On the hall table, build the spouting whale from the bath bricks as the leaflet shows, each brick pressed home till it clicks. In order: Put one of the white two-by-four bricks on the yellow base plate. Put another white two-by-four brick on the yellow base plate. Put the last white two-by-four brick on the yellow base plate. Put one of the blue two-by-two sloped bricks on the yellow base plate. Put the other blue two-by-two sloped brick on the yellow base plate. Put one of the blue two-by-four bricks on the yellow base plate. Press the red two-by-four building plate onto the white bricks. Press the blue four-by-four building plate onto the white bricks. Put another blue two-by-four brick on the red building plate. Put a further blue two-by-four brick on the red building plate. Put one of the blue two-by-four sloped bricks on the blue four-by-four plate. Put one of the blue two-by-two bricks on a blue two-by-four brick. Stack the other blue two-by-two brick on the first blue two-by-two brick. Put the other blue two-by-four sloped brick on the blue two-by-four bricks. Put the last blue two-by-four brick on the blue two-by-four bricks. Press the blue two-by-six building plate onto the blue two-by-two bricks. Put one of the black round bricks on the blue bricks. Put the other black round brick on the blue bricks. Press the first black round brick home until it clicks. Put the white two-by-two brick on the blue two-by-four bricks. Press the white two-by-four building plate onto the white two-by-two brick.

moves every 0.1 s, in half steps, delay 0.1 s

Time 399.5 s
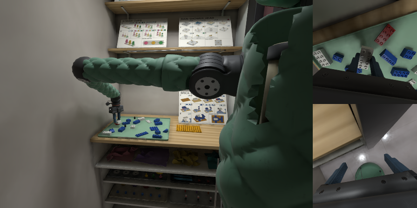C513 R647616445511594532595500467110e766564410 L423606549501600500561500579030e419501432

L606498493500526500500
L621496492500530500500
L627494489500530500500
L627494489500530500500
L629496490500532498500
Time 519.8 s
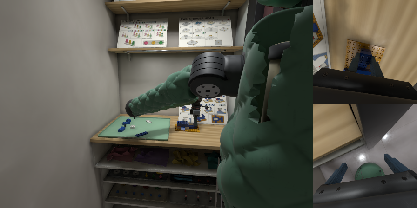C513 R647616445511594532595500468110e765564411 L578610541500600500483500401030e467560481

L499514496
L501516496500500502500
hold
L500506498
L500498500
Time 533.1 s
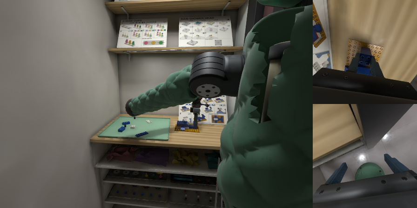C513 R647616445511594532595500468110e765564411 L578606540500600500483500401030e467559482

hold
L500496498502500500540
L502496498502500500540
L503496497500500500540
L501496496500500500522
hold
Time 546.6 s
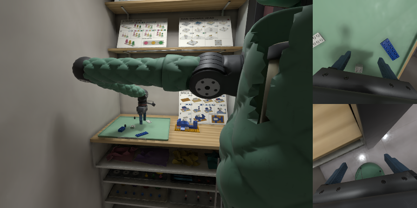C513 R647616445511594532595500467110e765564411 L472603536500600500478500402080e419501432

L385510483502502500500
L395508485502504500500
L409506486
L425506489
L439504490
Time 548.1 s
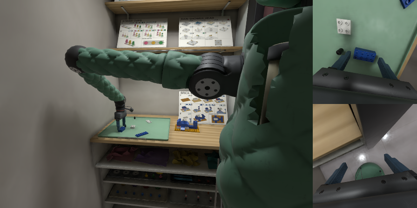C513 R647616445511594532595500468110e766564411 L433614531500600500476500403080e418490423

L500510498
hold
hold
L501494496500502500472
hold
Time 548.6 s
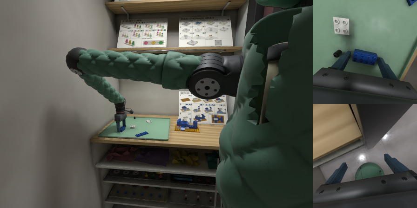C513 R647616445511594532595500468110e766564410 L433616531500600500475500403080e418492425

hold
hold
hold
hold
L502492498
L504466499
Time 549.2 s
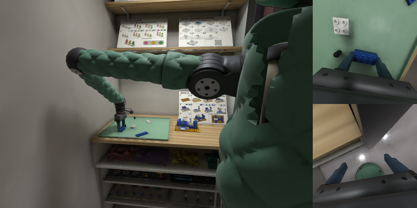C513 R647616445511594532595500467110e766564411 L433616531500600500475500403062e418492425

L509440498
L527442500
L549462501500498500500
L571476505
L588484509500498500500
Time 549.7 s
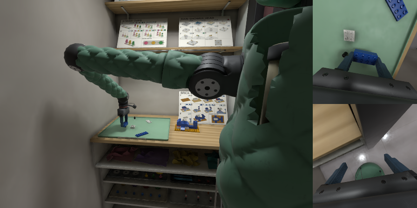C513 R647616445511594532595500467110e766564410 L441605531500600500476500403062e418488422

L609486508
L619482508500498500500
L627478510500498500500
L627480510500498500500
L629482510500498500500
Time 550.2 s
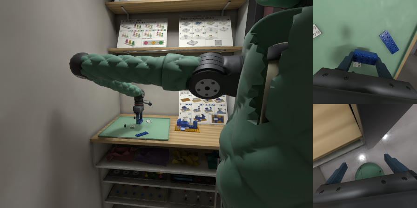C513 R647616445511594532595500468110e766564411 L471602535500600500477500403062e419497429

L629482510500498500500
L625482511500498500500
L625482511500498498500e535582565
L631480509500498498500
L625480509500498500500
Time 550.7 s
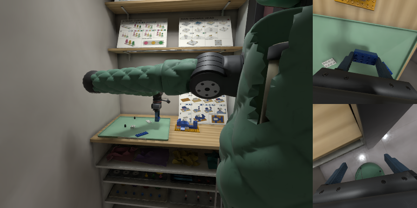C513 R647616445511594532595500468110e765564411 L506597539500600500479500402062e424516443

L629484508500498500500
L626486512500496500500
L619492510
L607496507
L585496505e559546556
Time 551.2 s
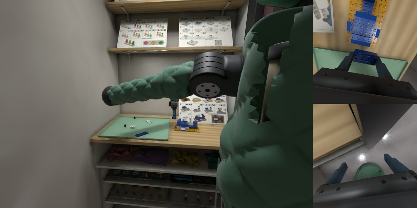C513 R647616445511594532595500468110e765564411 L539595543500600499482499402062e439537462

L571496504
L551496503502498500500
L537498500
L523502499
L513504499
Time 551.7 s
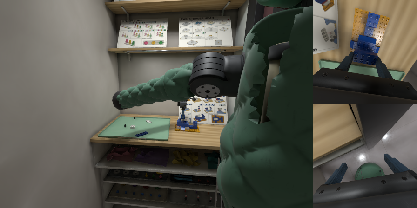C513 R647616445511594532595500468110e765564411 L554595545500600500483500402062e450545472

L505502497
hold
hold
hold
L500516498
L498534498
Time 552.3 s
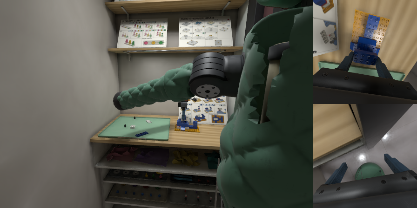C513 R647616445511594532595500467110e765564411 L555596545500600500483500402062e451546473

L495530497
L492518498
L496508499
L500506498
L501502496
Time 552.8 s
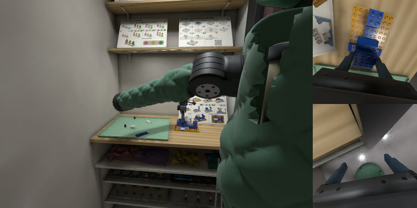C513 R647616445511594532595500467110e765564411 L553603545500600500483500402062e450548472

L499498494
L500498498
L502500502
L502510498
L502522492
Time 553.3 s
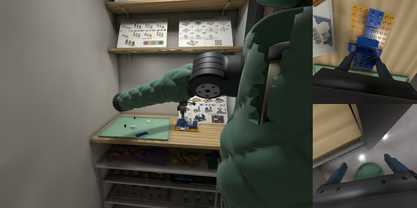C513 R647616445511594532595500467110e765564411 L553604545500600500483500402062e451548471

L500526490
L500524492
L501510494498502502500
L500500498
L500498498
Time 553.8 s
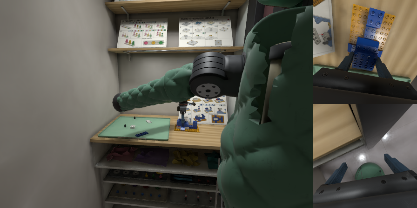C513 R647616445511594532595500467110e765564411 L553604545500600501483501402062e450549471

hold
hold
L501496496500500502513
hold
hold
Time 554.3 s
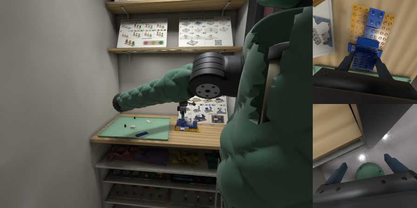C513 R647616445511594532595500467110e765564411 L553604545500600501482501402068e450549471

hold
L501492496
L499472496
L493452494500498500500
L480456489500494500500
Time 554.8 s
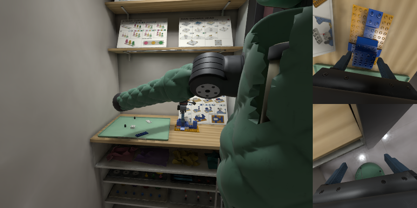C513 R647616445511594532595500467110e765564411 L553601545499600500482500402075e450548471

L463474482500488500500
L443488473500480500500
L427494467500476500500
L413496460500470500500
L399498457500466500500
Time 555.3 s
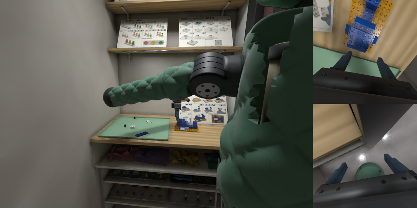C513 R647616445511594532595500468110e765564411 L539596539499600500499500400075e440539463

L394504454500464500500
L397512455500464500500
L397516455498464500500
L393520456498464500500
L393520454500464500500
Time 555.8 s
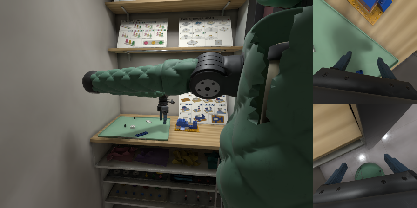C513 R647616445511594532595500467110e765564411 L513599527499600500529500404075e424517442

L395520454500466500500
L407516459500470500500
L412516462500472500500
L429512468500478500500e493460468
L441510472500484500500
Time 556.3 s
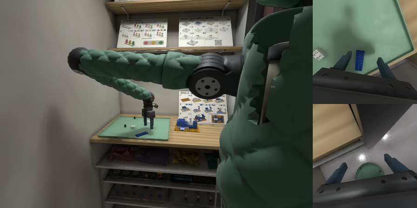C513 R647616445511594532595500467110e765564411 L484606515500600500558500419075e418492427

L457506480500488500500
L471504485500492500500
L482500490
L491498494
hold
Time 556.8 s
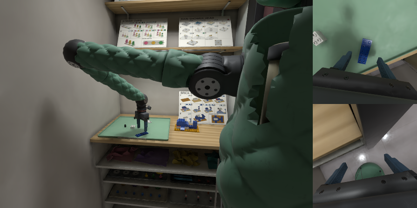C513 R647616445511594532595500468110e766564411 L475608511500600500565500424075e418485421

hold
hold
L498522498500500500473
L497544497
L498544498
L498528498
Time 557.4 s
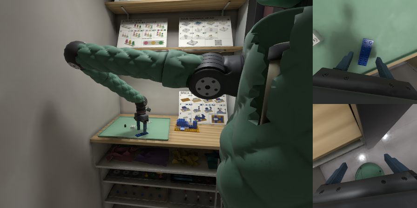C513 R647616445511594532595500468110e765564411 L474613511500600500565500424056e418487423

L501510496
hold
hold
L500496498
hold
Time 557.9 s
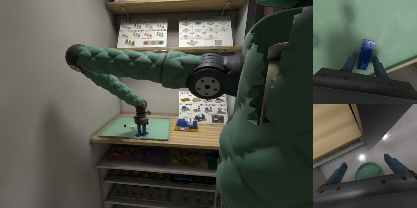C513 R647616445511594532595500468110e766564411 L474617511500600500564500424048e418489424

hold
L500498498
L500498500
hold
hold
hold
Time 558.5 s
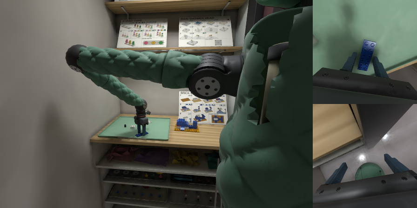C513 R647616445511594532595500467110e766564411 L474617512500600500565500424048e418489424

L501496496502500500472
hold
hold
hold
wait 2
L502480498
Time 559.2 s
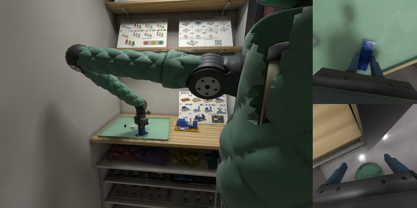C513 R647616445511594532595500467110e766564411 L474617511500600500565500424031e418489424

L506452499
L518440502500498500500
L536452506500494500500
L557470513498490500500
L575476521500486500500
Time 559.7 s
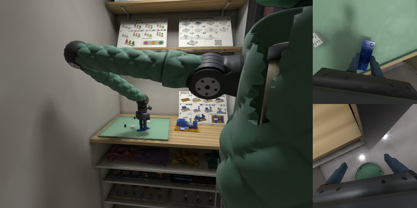C513 R647616445511594532595500467110e766564411 L478608512500600500566500425031e418486422

L595478525500480500500
L609476526500478500500
L623472529500476500500
L623470529500476500500
L624470530500476500500
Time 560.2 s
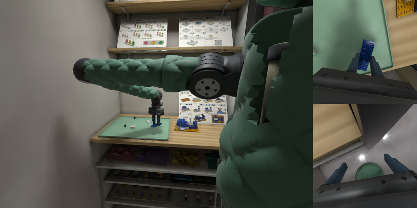C513 R647616445511594532595500468110e765564411 L504602520500600500579500438031e420505434

L623472529502476500500e555612586
L624478530502476500500e566608591
L622486531500476500500
L623494529500476500500
L624496530500476500500
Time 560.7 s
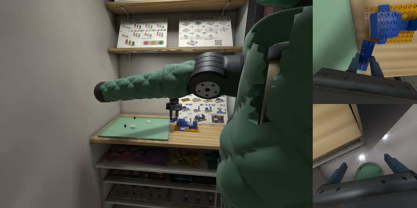C513 R647616445511594532595500468110e765564411 L537596530500600500591500458031e434533456

L617498528502478500500
L605498525502480500500
L590496520500484500500
L574496517500486500500
L559496513502490498500
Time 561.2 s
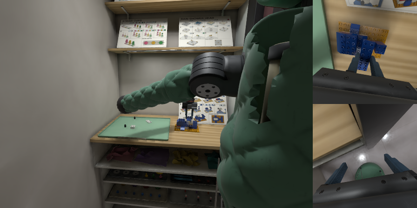C513 R647616445511594532595500468110e765564411 L566596538500600499597500477031e457553476

L543496508502494498500
L528502504500496500500
L516514502
L508516500
hold
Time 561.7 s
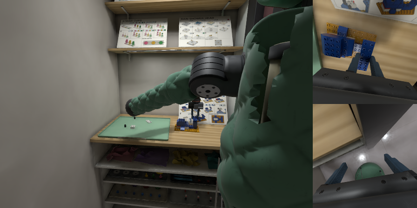C513 R647616445511594532595500467110e765564411 L577598541500600500598500483031e467559482

hold
hold
hold
hold
hold
L501496496
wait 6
L501504496502500500500e505496505
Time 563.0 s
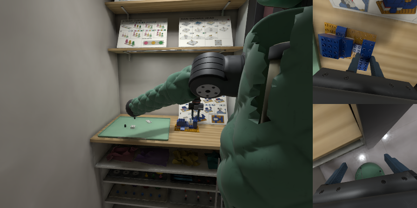C513 R647616445511594532595500468110e765564411 L577599541500600500598500482031e467559482

L499510494e503500503
L501510494
L503506495
L501502496
L497498495
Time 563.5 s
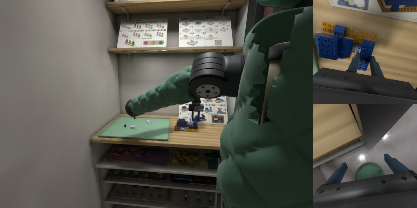C513 R647616445511594532595500467110e765564411 L577602540500600500598500482031e466559481

L498498498
L502498500
L502498498
L501500494
L501508494
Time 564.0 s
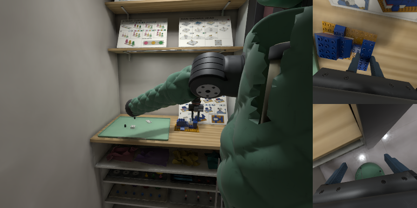C513 R647616445511594532595500468110e765564411 L577602540500600500598500483031e466559481

L501516494
L501516496
hold
L501506496
L500500498
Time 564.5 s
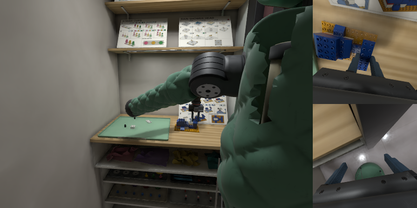C513 R647616445511594532595500467110e765564411 L577603540499600501598501483031e466560481

hold
L502498498
hold
hold
L500498498502500500512
hold
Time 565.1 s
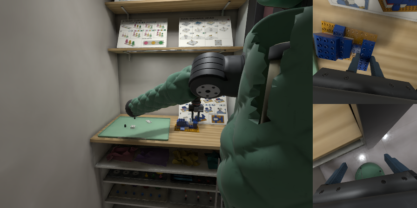C513 R647616445511594532595500468110e765564411 L577603540500600500598500483031e466560481

hold
L501498496500500500500
L501494496
L498476500
L493460503
L480464508500502500500
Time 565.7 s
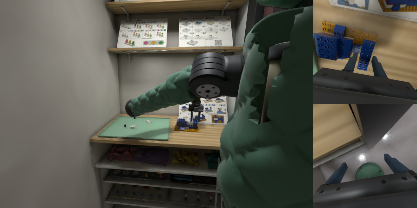C513 R647616445511594532595500467110e765564411 L577601540499600501598501483043e466559481

L464478516500506500500
L443490526500508500500
L424496536500510500500
L410496544500512500500
L399496549500514500500
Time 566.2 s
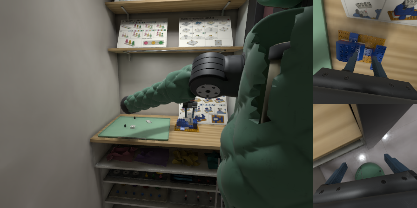C513 R647616445511594532595500468110e765565411 L564597547500600500597501477043e459553478

L395496550500514500500
L397498549500514500500e467468480
L392498552502514500500
L392500554502514500500
L395508550500514502500
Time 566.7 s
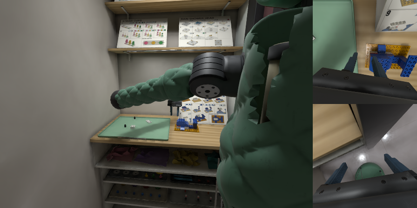C513 R647616445511594532595500467110e765564411 L535597561500600500593500464043e447543470

L395510550500514502500
L394510552502514500500
L395510550502514500500
L395510550502514500500
L395510550500514500500e508498510
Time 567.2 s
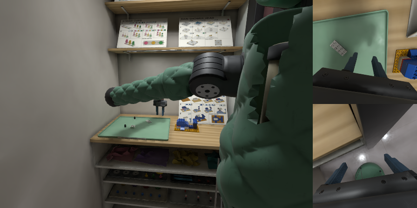C513 R647616445511594532595500467110e765564411 L506600575500600500588500452043e442539465

L396512551500514500500
L394510552502514502500
L395512550502514502500
L397510551502512500500
L406510547502512500500
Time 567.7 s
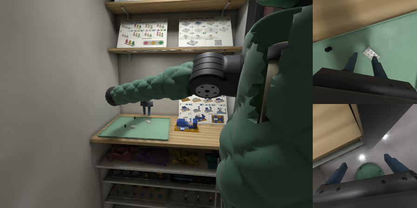C513 R647616445511594532595500467110e765564411 L476604589500600499580499440043e443538467

L415508541502510502500
L431506534502508502500
L442504528502506502500
L461502520502504502500
L473500512
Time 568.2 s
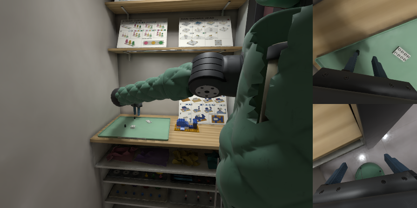C513 R647616445511594532595500468110e765564411 L453608600500600500575499433043e449540473

L484496507502502500500
L494496501
hold
hold
L502496498
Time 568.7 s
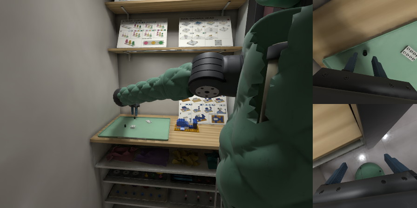C513 R647616445511594532595500468110e765564411 L449608602500600500574500432043e451541475

hold
L503498497500500500489
L501516496e522508521
L501534496
L500534498
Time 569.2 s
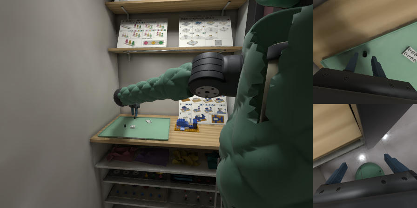C513 R647616445511594532595500467110e765564411 L449611602500600500573500432032e451541476

L500524498
L501508496
hold
hold
hold
